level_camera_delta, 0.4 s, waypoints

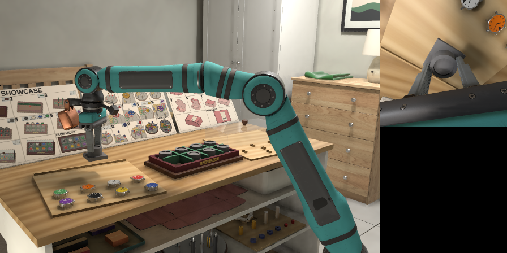R -318 375 1259, 0 100 0, -20 0 -98, 47. Base. Camera 485, 0 23 97, 100 -1 0

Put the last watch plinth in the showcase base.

R668499532500492499497 B500500500
